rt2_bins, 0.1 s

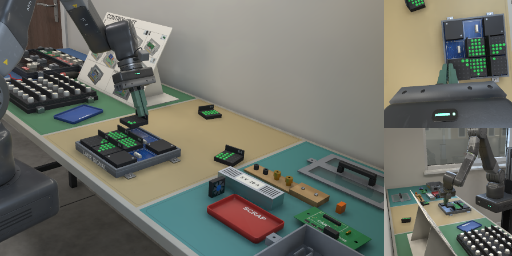R 525 -26 901, -8 -42 -90, -98 18 0, 3. Base. Camera -304 -827 1327, 74 56 -38, 62 -79 5

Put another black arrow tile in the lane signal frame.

0 128 128 124 128 128 128 255 128 128 128
